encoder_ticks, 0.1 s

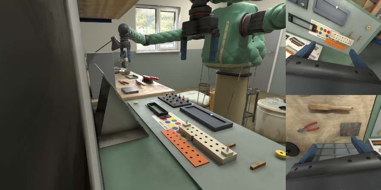R joints 79 62 -73 104 -94 97 -139, 760 -407 1134, 0 0 -100, 0 100 0, 110. L joints 97 52 -95 92 -86 90 -140, 850 354 1160, 0 0 -100, 0 100 0, 110. Torso joints 783. Base. Camera 1299 707 1193, -50 -81 -30, -84 54 -3
2943,2756,1212,3236,980,3154,468,110,3151,2640,965,3095,1068,3069,454,110,783,0,0,2048

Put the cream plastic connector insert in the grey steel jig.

2943,2756,1212,3236,980,3155,468,110,3145,2640,963,3092,1065,3065,484,76,783,0,0,2048
